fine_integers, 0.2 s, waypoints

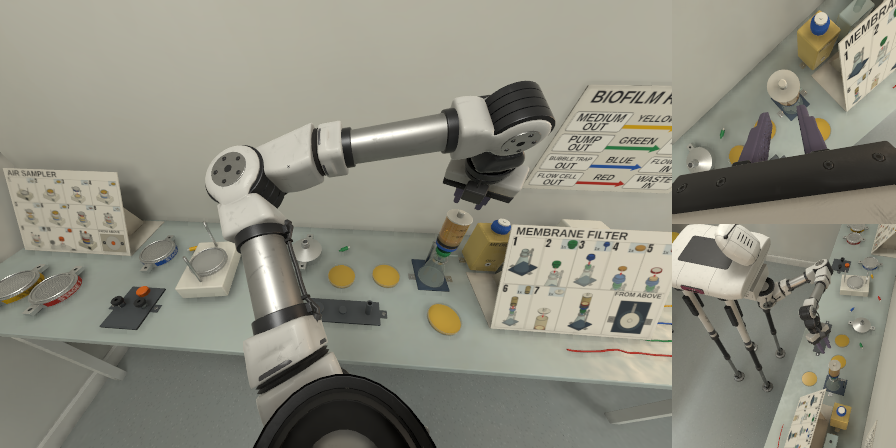R 659 -241 366, 46 -26 -85, -50 -87 0, 32. Base. Camera 253 7 648, 74 6 -67, 8 -100 0
65948,-24062,36650,28018,-7467,7915,3162,0,0,0

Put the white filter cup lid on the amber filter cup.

65543,-23919,36882,28042,-7459,7853,3162,-11,6,0
